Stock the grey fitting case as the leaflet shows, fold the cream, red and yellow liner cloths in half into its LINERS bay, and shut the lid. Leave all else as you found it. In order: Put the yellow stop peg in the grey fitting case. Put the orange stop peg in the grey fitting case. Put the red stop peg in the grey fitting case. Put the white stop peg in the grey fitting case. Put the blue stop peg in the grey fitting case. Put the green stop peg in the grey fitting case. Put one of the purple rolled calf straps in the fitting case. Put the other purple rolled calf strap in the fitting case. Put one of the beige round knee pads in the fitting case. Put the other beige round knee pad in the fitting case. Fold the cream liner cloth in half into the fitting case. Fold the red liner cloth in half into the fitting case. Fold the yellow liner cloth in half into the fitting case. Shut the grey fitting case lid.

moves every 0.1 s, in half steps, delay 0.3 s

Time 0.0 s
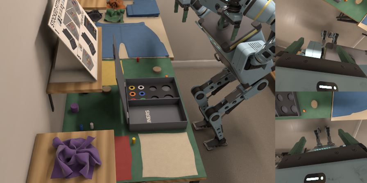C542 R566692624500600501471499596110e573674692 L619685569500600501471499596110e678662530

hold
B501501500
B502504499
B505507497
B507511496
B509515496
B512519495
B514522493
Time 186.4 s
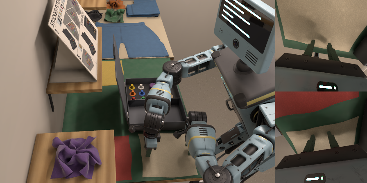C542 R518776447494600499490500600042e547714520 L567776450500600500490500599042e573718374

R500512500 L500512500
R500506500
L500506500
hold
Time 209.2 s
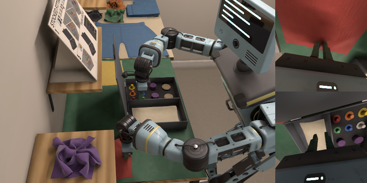C542 R509754516497600499490500600024e547704584 L493780444499600500490500599012e557717402

L502506499500500500497
hold
hold
hold
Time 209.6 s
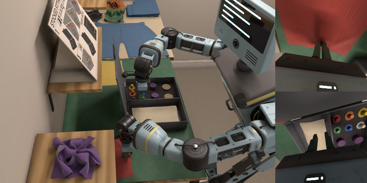C542 R509754516497600499490500600024e547704584 L493780444500600500490500599003e557717403

hold
hold
hold
hold
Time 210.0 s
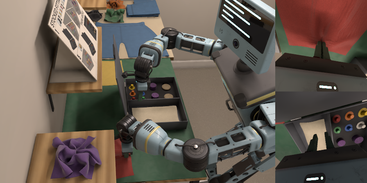C542 R509754516497600499490500600024e547704584 L493780444499600500490500599003e557717402

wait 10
L502506499499500498497
hold
hold
L502506499500500500504
hold
hold
hold
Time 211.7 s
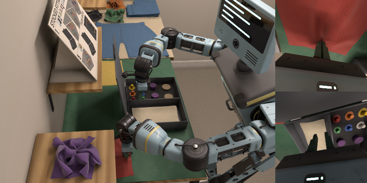C542 R509754516497600499490500600024e547704584 L493780444500600500490500599002e557717403

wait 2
R500500500500500500518 L513498500
L524490501e505486478
L531488503e507486474
L532492504
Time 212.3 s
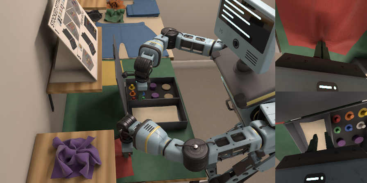C542 R509754516497600499490500600024e547704584 L493780444499600500490500599003e557717402

L535498505
L537500503
L542500504
L545498504
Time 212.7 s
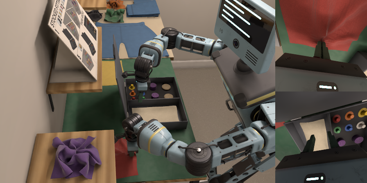C542 R509754516497600499490500600042e547703584 L500778445499600500490500599003e559715397

L549498506
L552500506
L556500505
L560500507e515498472
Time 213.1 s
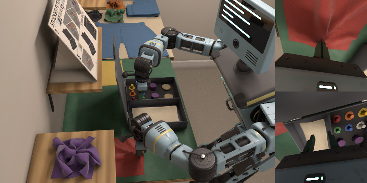C542 R509754516497600499490500600042e547703584 L509778446499600500490500599003e562716391

L563500507502500499500e514498476
L565500506e515500474
L566500507e515502477
L566500507e513502481
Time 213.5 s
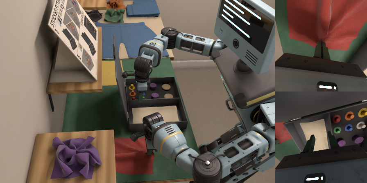C542 R509754516497600499490500600042e547703584 L522778447499600500490500599003e565716385

L565500506e513502481
R500500497 L562502506e511504485
R504496476 L560500507e510504487
R506494454 L558500507e508504491
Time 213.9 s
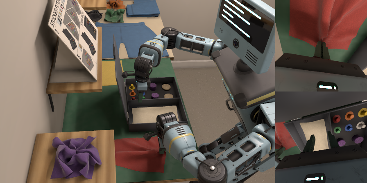C542 R509754516497600499490500600042e547703584 L537778449499600500490500599003e568716379

R508492438 L551500505e506504492
R509492430 L548500504e505502493
R510494421 L545502504
R511494413 L541502505
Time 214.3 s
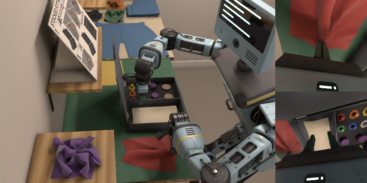C542 R510753509497600499490500600042e546703580 L550778450500600500490500599003e570717376

R512496402 L538504505
R514500395 L537504503
R514504392 L534504503
R514506392 L530504501
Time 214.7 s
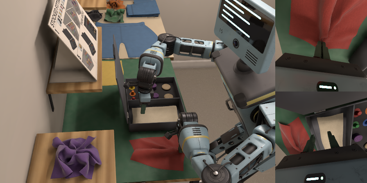C542 R512752491497600500490500600042e542702566 L559778451500600500490500599003e571718375

R512510399 L517502502
R511512410 L506502501
R511518426
R510524440
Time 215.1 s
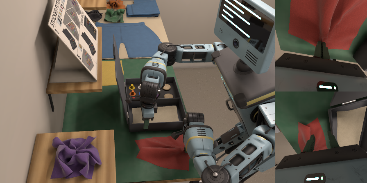C542 R515753467497600500490500600042e541702544 L566779451500600500490500599003e572720375

R507534450
R506538461
R505526478
hold
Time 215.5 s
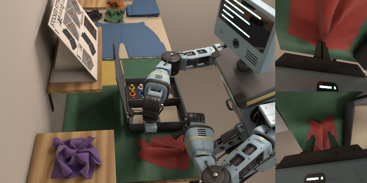C542 R518758451497600500490500600042e544704526 L566779452500600500490500599003e572720375

R500500500
hold
hold
R493502495493500501495
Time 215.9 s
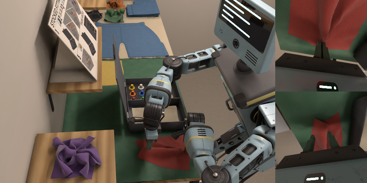C542 R519762447497600499490500600042e546707521 L566779452500600500490500599003e572720375

R484502490486498499500
R478506490480498498495
R477510488476500499500
R478516487470500499495
R480522488470498499500
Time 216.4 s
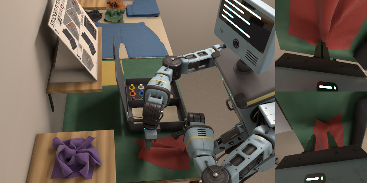C542 R517762446497600494490505599037e546708522 L566779452500600500490500599003e572720375

R481526490469498500495
R484528490467498498500
R486532493472498497495
R491530495477498498500
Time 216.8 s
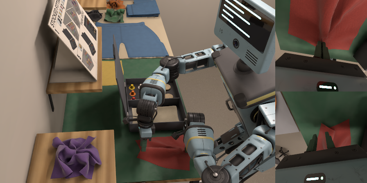C542 R512766443498597474489526596027e544713529 L566779452500600500490500599003e572720375

R496532498484500500495
R497530500489500499500
R498520501494500499496
hold
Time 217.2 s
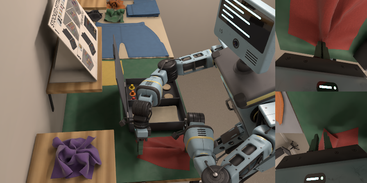C542 R509772442500589454488545588017e544722536 L566779452500600500490500599003e572720375

hold
hold
R500506500
R500512500
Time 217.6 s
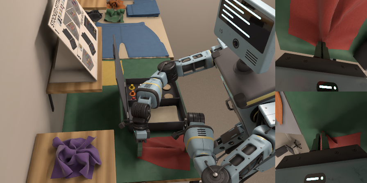C542 R509776442500586450489550586007e544726538 L566779452500600500490500599003e572720375

R500514500500500500503
R500512500500500500503
R500510500500500500497
L500500500
hold
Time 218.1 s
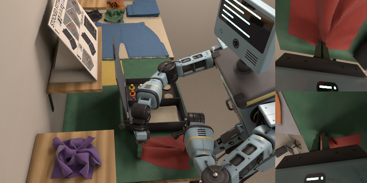C542 R509778442500586450489550586009e545727538 L566779452500600500490500599003e572720375

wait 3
R502506490
R505506481
R505504475
R507504474
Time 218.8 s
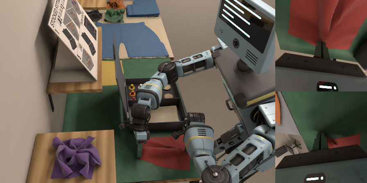C542 R509778442500586450489550586003e545727538 L566779452500600500490500599003e572720375

R510504471
R511504470
R513504466
R515504464
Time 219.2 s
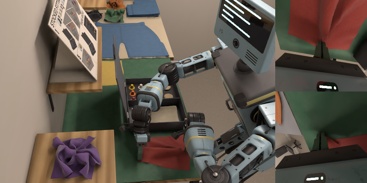C542 R510778438500586450489550586003e545727534 L566779452500600500490500599003e572720375

R516504463
R518504462
R519504463
R519504466
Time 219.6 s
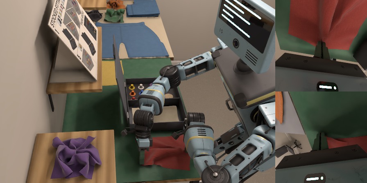C542 R512778431500586450489550586003e547727528 L566779452500600500490500599003e572720375

R518504469
R518504472
R519504473
R518504477
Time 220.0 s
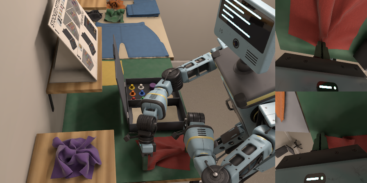C542 R516778424500586450489550586003e549726521 L566779452500600500490500599003e572720375

R516504479
R514504483
R511504488
hold
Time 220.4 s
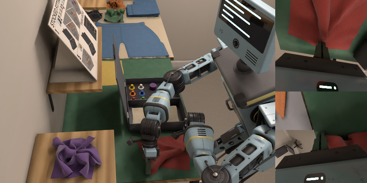C542 R519778419500586450488550586003e551726517 L566779452500600500490500599003e572720375

hold
hold
R501486502
R499468506502500499500
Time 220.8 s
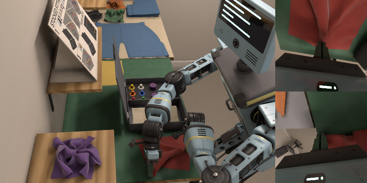C542 R521778417500586450489550586003e552726515 L566779452500600500490500599003e572720375

R498458520508500501500
R500462531516500500500
R500478521
R501492507504500499500
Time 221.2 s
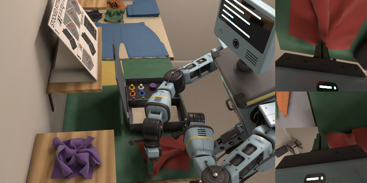C542 R521774418500587451489549587003e551724516 L566779452500600500490500599003e572720375

hold
hold
R502486537514502501540
R506474570530502501540
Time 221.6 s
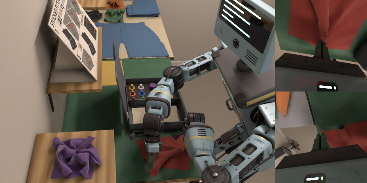C542 R521770422500590457489543590003e549720518 L566779452500600500490500599003e572720375

R505480571534502500533
R505494556534502500500
R502498543533500502500
R501500533531500503500
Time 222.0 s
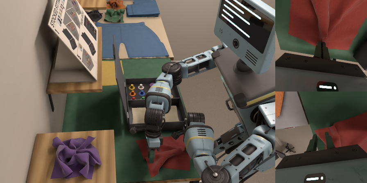C542 R522766431499595470489530595034e547716521 L566779452500600500490500599003e572720375

R501500523525500502500
R500500516520502502500
R501500507511502501500
R500500503
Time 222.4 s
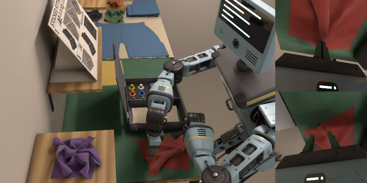C542 R522766440497600493490507599046e547710518 L566779452500600500490500599003e572720375

hold
hold
hold
R493502514
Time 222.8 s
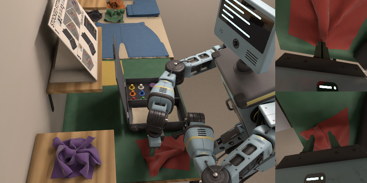C542 R522766441497600500490500600046e549709515 L566779452500600500490500599003e572720375

R485502528
R481504537500502500500
R480506538
R480510538500504500500
R480512538
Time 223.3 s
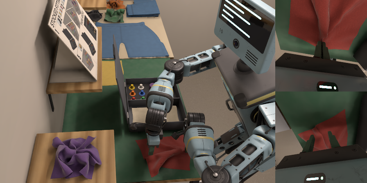C542 R520766444496600500490500600046e547709518 L566779452500600500490500599003e572720375

R483516535500504500500
R486520530
R491522520500504500500
R496524511
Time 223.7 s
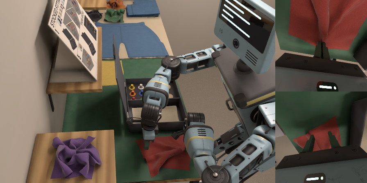C542 R516768453496600500493500600046e545710526 L566779452500600500490500599003e572720375

R498528507500502500500
R499532506500502500500
R501534504
R501528502500502500500
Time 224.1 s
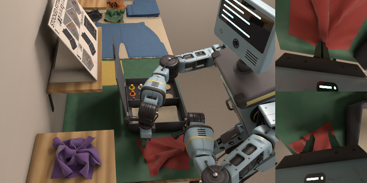C542 R513773457496600499495500600046e544712530 L566779452500600500490500599003e572720375

R502516499
R502506499
hold
hold
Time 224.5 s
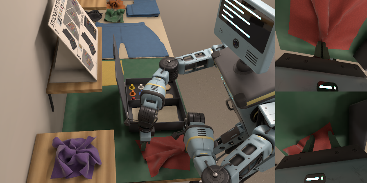C542 R513780458496600500497500600046e544716530 L566779452500600500490500599003e572720375

R501504504500502500500
R502504512500506500500
R504504517502508499500
R504504523502510499500
R505504527500512500500
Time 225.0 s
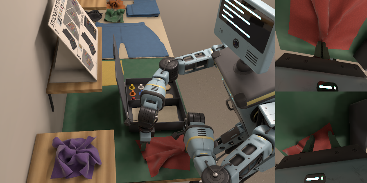C542 R514780459496600500498500600045e544716530 L566779452500600500490500599003e572720375

R505504527500512500500
R506504526502512499500
R506504523502510499500
R507504520500508500500
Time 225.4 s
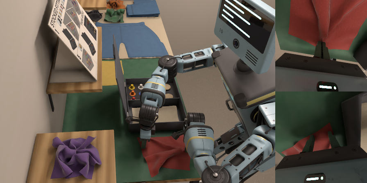C542 R514780463496600500506501600045e543716535 L566779452500600500490500599003e572720375

R506504516500508500500
R505504512
R502504506
hold
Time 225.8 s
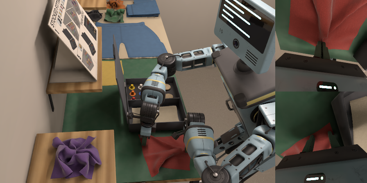C542 R516780467496600500513501599045e542716540 L566779452500600500490500599003e572720375

hold
hold
R500488500
R502470496502496499500
R504460486500492500500
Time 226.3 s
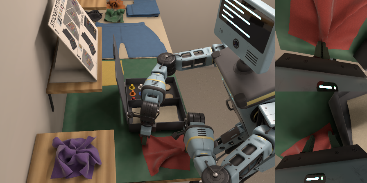C542 R516780468496600500514500599045e542716541 L566779452500600500490500599003e572720375

R505460475500490500500
R508462457500486500500
R511470441500482500500
R511482439500480500500
